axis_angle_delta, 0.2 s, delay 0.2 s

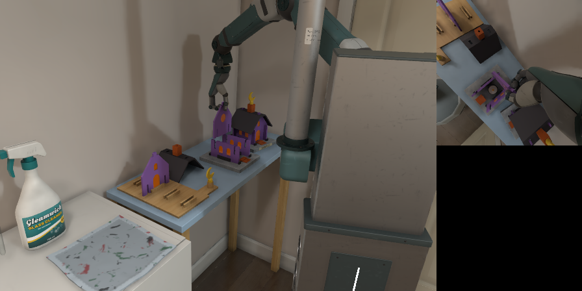R 423 421 190, -17 -61 -78, 18 76 -63, 0, tips 19 60 116, 23 69 94, 5 70 101. Base. Camera -836 202 582, 90 18 -40, 21 -98 2

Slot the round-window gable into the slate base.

position: 0.1 0.1 -1.4; rotation: 0.64 -0.70 0.32 1.6; thumb: 0.1 1.1 -0.8; index: 0.0 -0.1 0.1; middle: 0.0 -0.2 0.1
base: 0.0 0.0 0.0
